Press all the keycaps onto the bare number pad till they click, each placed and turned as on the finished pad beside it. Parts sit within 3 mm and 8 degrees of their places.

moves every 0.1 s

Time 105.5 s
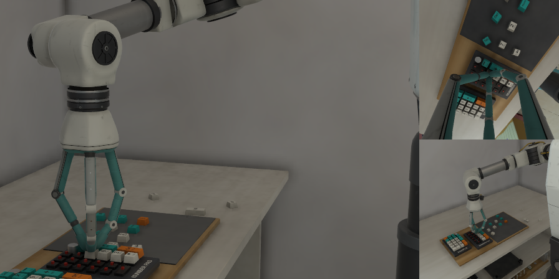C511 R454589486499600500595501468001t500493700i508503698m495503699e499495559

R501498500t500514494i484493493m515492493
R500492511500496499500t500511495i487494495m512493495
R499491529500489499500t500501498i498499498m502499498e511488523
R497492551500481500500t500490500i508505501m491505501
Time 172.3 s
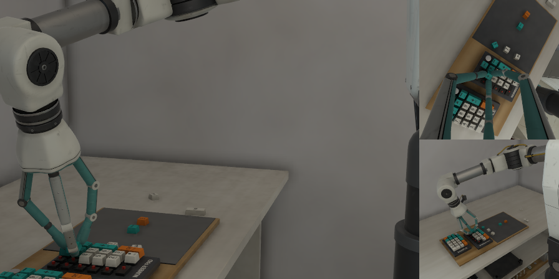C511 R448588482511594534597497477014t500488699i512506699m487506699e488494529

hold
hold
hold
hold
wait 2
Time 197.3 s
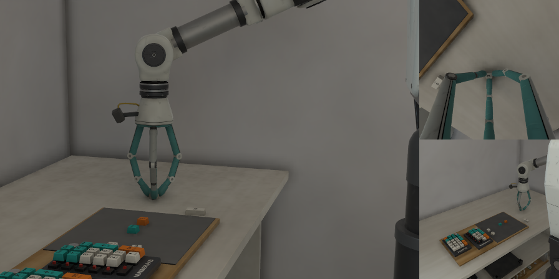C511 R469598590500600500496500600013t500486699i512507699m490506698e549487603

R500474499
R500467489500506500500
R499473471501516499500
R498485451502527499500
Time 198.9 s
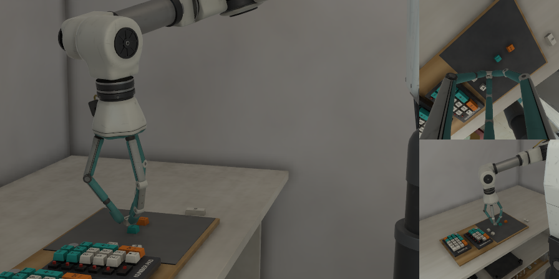C511 R464587512507599511600493504013t500486699i512507699m491506699e510492576

R496493420507547504500
R496496420507546505500
R496498420507546505500
R497499426506542505500
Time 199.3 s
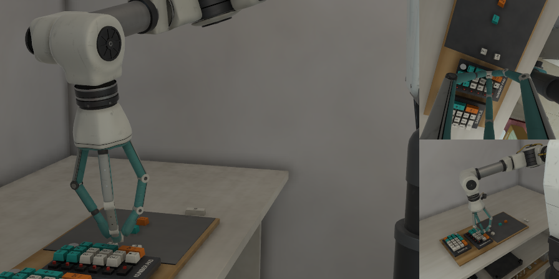C511 R463586487509598515589499454013t500486699i512507699m491506699e498497556

R498501436506536505500
R498502454504527504500
R499502473t500503499i496496498m502499499
hold
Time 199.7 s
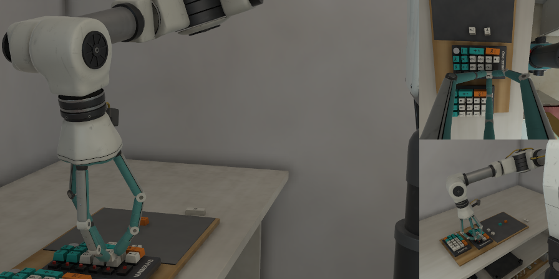C511 R462587473510598517572505431013t500486699i512507699m490506699e492500541

hold
R501499499
hold
hold
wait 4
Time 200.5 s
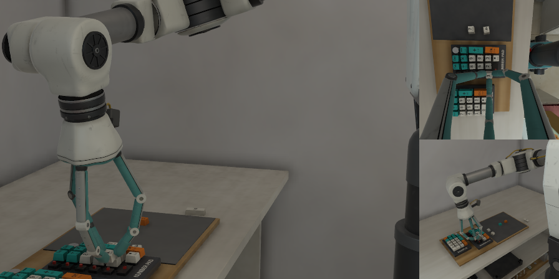C511 R462587473510598517572505430013t500486699i512507699m490506699e492500540

R501503500499499504500
R502508501497498506500
R502509501497498506500
R502508500t500503499i497497499m501499499
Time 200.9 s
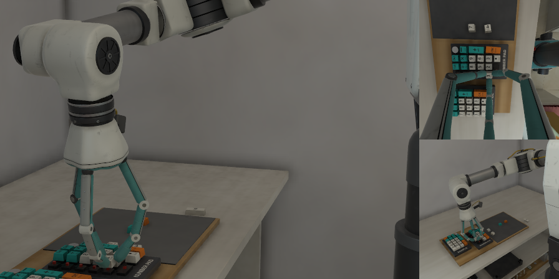C511 R462589473505599514573507432013t500486699i512507699m490506699e493501543

Rt500501500i499499500m501500500
R500502499t500499500i501500500m499500500
Rt500498500i501501500m499501500
Rt500498500i502501500m498501500
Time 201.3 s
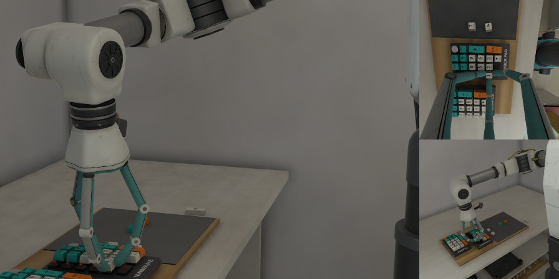C511 R462590473504599514573507432016t500484699i514508699m489506698e494502543

Rt500498500i502501500m497502500
R501499499t500498500m496502500
Rt500498500m496502501
Ri501501500
hold
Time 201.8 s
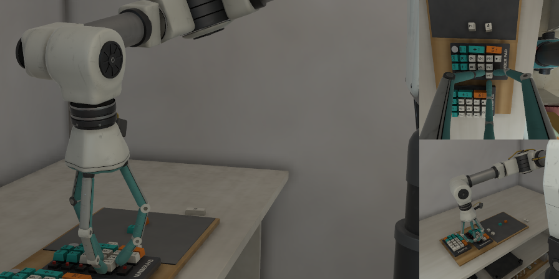C511 R462590473504599514573507432024t500481699i516509699m484509699e494502543

hold
R501493499
R501488499499500501500t500503500i498498500m502499500
R501488500496500502500t500505500i496497500m504497500
R501492502492500502500t500505500
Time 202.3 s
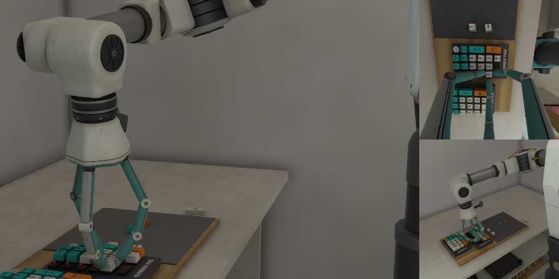C511 R462588473503599513573506432019t500484699i514508699m486508700e494501545

R502497504489500503500t500505500i496498500m504497500
R502500504489500503500t500505500i496498500m504498500
R502501503491500503500t500505500i496498500m504498500
R501502500t500505500i496498500m505498500
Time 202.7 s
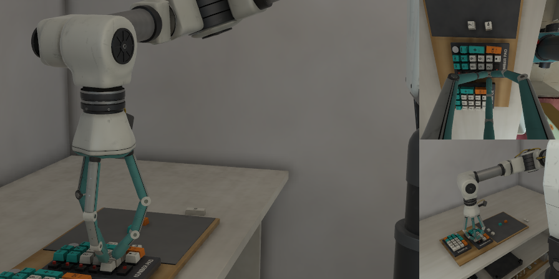C511 R462588474500600501572501431007t500491699i509505699m491505699e498502553

R501504499t500505500i496498500m504498500
R501508499t500505500i496498500m504498500
R501512499t500504500i496497500m504497500
R501516499t500502499i498499499m502498499e500505498
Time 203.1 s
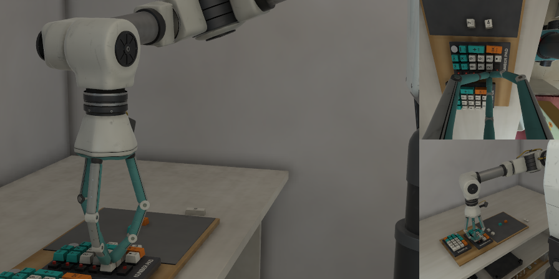C511 R462589474499600499572500431000t500495700i506504700m494504700e499503554

R501517499t500507497i492495497m509495496
Rt500509496i488493495m512493494
Rt500510497i487492496m513492494
Rt500511497i487492496m514491494
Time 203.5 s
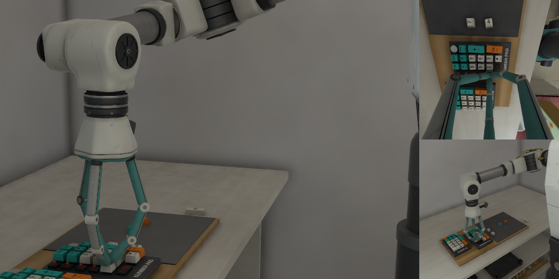C511 R462589473499600499572500431000t500496698i505503698m495504699e498502554

Rt500511497i486491495m515490494
Rt500513496i485491494m517489493
R502508500i484490494m518489492
R502496500
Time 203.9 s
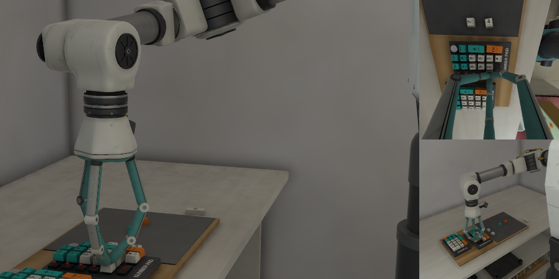C511 R462589473499600499573500431000t500496698i504503698m495504699e498502554

R503490507501492499500t500511496i487492494m515490493
R506490519501477499500t500500499i497498498m505496497
R510492534501461500500t500488501i509504501m493503500
R513496545500448500500t500485501i512506501m488506500
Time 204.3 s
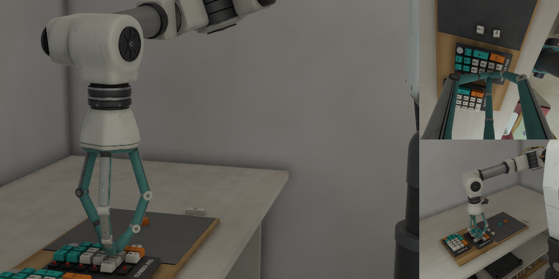C511 R464587480500600500588500453005t500490699i508505698m493504698e500500558

R514499552500441500500
R514499554500437500500
R513505550501440500500
R511514543501448500500
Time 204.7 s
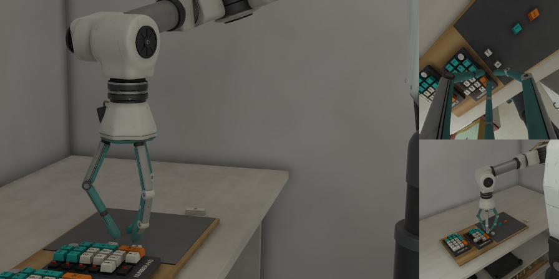C511 R468588497499600499599501517025t500481699i516509699m483509699e508495573

R508519530501462500500
R505515517
R503507506500490500500
hold
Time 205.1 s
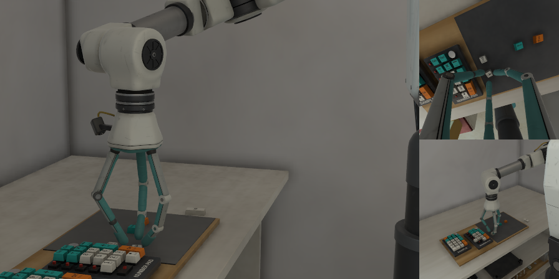C511 R469593503500600499591501541025t500481699i516509699m483509699e512495577

hold
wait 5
R500503499501499500500
R500507499501498500500
R500509499
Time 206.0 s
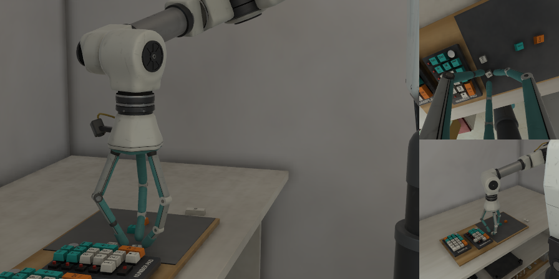C511 R469594503500600500590500543025t500481699i516509699m483509699e512496577

R500507499
hold
hold
hold
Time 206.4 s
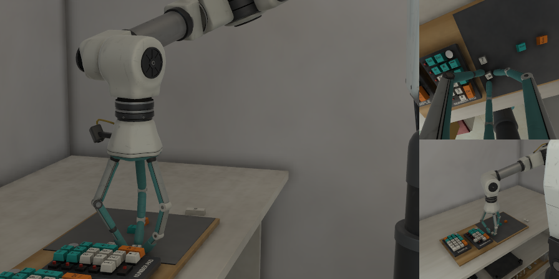C511 R469595503500600500590500543025t500481699i516509699m483509699e512497576

Rt500505500i496498500m503498500
hold
Ri496498500m503498500
Rt500503500i497498500m503498500
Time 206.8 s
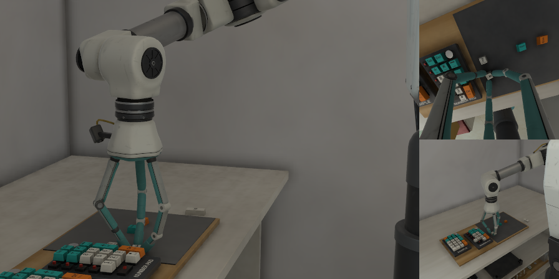C511 R469596503500600500590500543017t500485699i512507699m486508699e512497576

Rt500503499i497498499m503498499
Rt500505498i494497498m506497498
hold
Rt500505499i494497498m507496498
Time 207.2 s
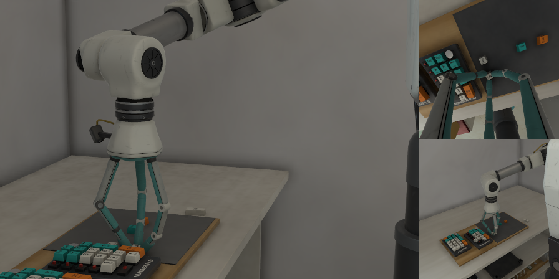C511 R469596503500600500590500543014t500487699i511507699m487508699e512497576

hold
Rt500503500i497498499m505496499
hold
Rm504496498
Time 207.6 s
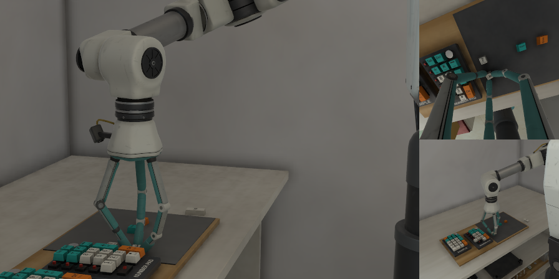C511 R469595503500600500590500543014t500487700i511506699m487508699e512497576

R501498499
R500490499
R500481498e499488503
R498478494
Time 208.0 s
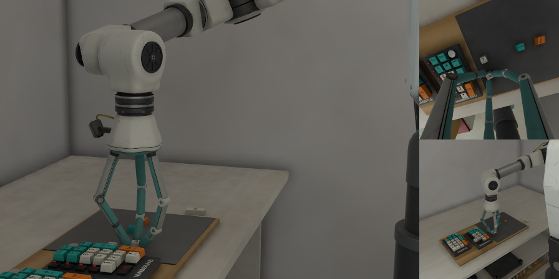C511 R469592503500600500590500543014t500487700i511506699m487507699e512496577

R496480488501498500500
R493484480503487498500
R490486473505473497500
R487489466508459495500
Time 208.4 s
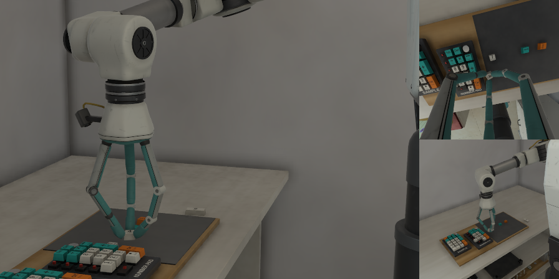C511 R466587497501600503582497558014t500487700i511506699m487507699e507492572

R486494461509450493500
R484497459510445491500
R484499458509443489500t500505498
R484499458509443487500i496498499m505496498
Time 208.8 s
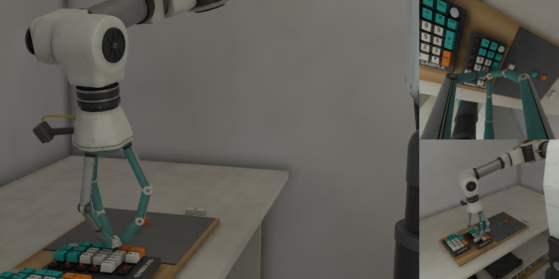C511 R462587485506599516534483593014t500487699i511506699m487507699e495490554

R484499459508445486500t500506498i495497499m506495498
R486501463506451486500
R489503470505461488500
R494503481503474492500i496497498
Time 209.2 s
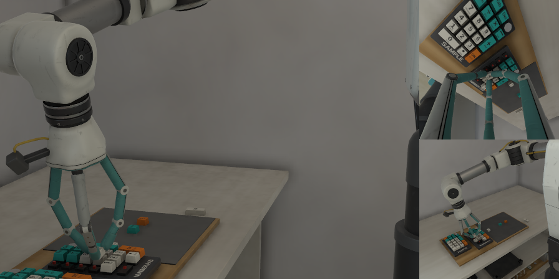C511 R457587475509596527481475595013t500487699i510506699m487507699e488490534

hold
hold
hold
hold
hold
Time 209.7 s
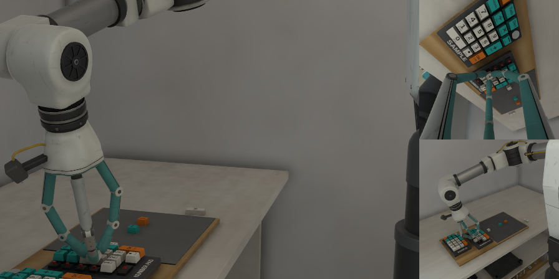C511 R457587474509595528473475593013t500487699i510506699m487507699e487490530

hold
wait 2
R501504498502497500500
R501507497503495500500
R501509497
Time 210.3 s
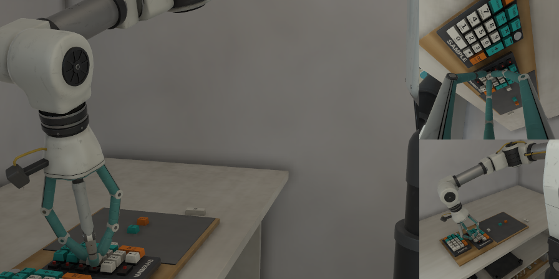C511 R457589474509595530470474592013t500487699i510506699m487507699e487490528

R501508498503497500500
R501505499504499499500
R501502499507499498500t500504499i497498499m505496498
Rt500501500i499499500m502498499
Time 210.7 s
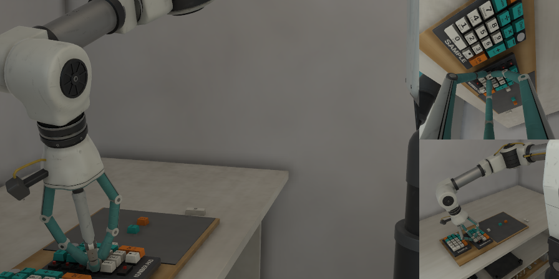C511 R457590474509593535468470590013t500488699i510507699m487508699e486491525

R500500499504500499500t500499500i501500500m499500500
Rt500498500i502500500m499500500
R501500500t500497500i502501500m498501500
Rt500497500i503501500m498501500
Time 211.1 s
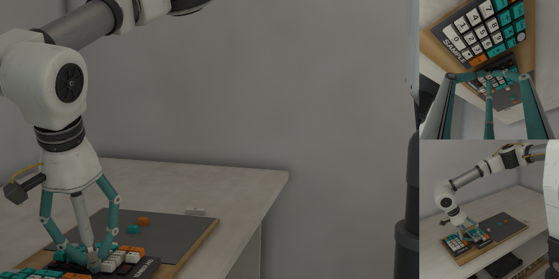C511 R457591474510592537468468589017t500485699i512507699m486508699e486491522

Rt500497500i503502500m497502500
Ri502501500m496502500
hold
Rt500499500i502501500m499500500
Rt500499500m501499500
Rt500499500
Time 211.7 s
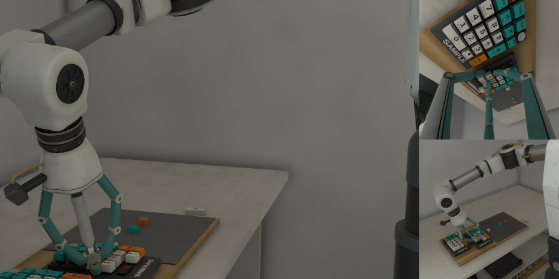C511 R457591474510592537468468589024t500482699i516509699m483509699e486491522

hold
hold
R501492499t500499500
R501486499498500501500t500502500i498499500m501500500
R502486502490500503500t500504500i496498500m503499500
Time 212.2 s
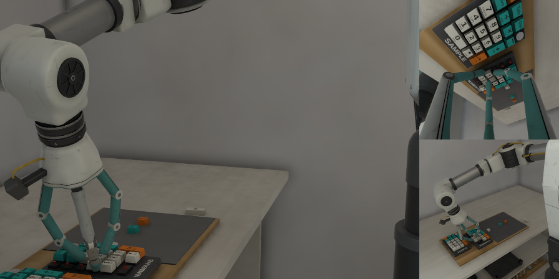C511 R457588474509593536468469589023t500482699i515509699m484509699e486491523

R503490506479500506500
R504496510471500508500t500504500i497498500m503498500
R504498510469500508500t500504500i497497500m503498500
R504499507477500506500i497497500
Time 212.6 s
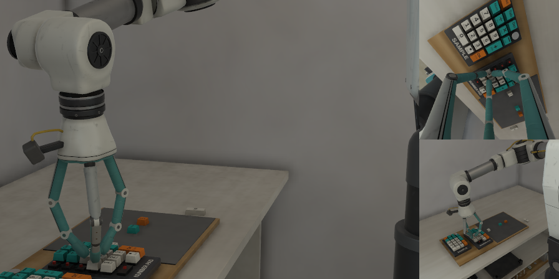C511 R457588475502600508470493595013t500488699i511506699m488507699e491490544

R503500502t500504500i496498500m503498500
R501503499t500504500i496498500m503498500
R500508497498500500500i496498500
R500513498t500504500i496498500m503498500
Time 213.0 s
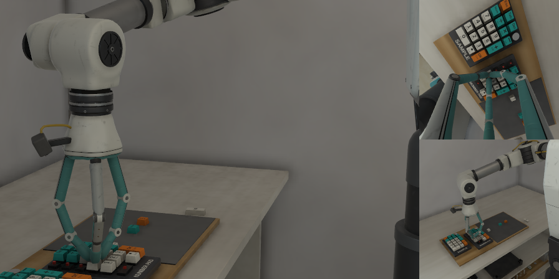C511 R457589475500600500470500595004t500493699i505503699m490506699e494492552

R501515499t500504501i497498501m503498501
R501516500t500503501i498498501m500501500
Rt500503501m500499500
Rt500502499i498497499m505496498
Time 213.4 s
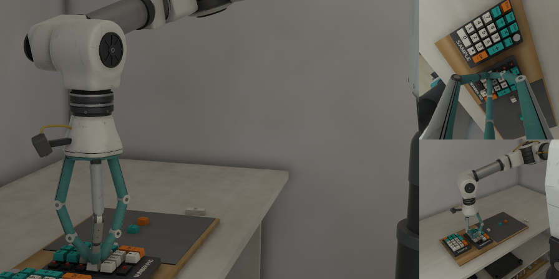C511 R457589474499600499470501595003t500496699i504506699m489508700e494493552

Rt500506497i492492496m511492495
Rt500511495i486489493m518488492
Rt500512495i485488493m519487492
R501507502t500512496m519487493
